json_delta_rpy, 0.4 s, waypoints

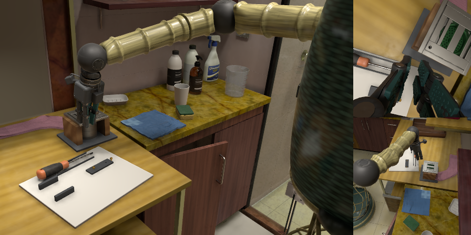R 847 46 137, 25 -5 -97, -3 -100 4, 16. Base. Camera 61 724 635, 48 -76 -43, -83 -56 6

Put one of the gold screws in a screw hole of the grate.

{"arm": {"position": {"x": -80.5, "y": 64.1, "z": -63.3}, "rotation": {"roll": 2.3, "pitch": 12.5, "yaw": 10.8}}, "base": {"forward": 0.1, "left": 0.0, "turn_left": 0.0}}
